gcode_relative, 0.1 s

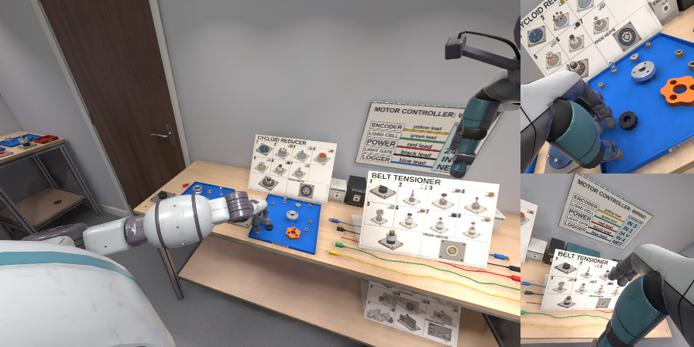R 693 0 483, 0 0 -100, 100 0 0, 119, tips 21 -13 152, 30 130 154, 6 130 155. L 609 466 40, 12 5 -99, -92 -38 -13, 19, tips 21 -39 153, 33 -78 155, 9 -77 154. Camera 152 59 667, 64 56 -53, 66 -75 0

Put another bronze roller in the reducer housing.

T2 G91 G1 X0.7 Y-2.2 Z0.0 A0.0 B0.0 C0.0 S19.0
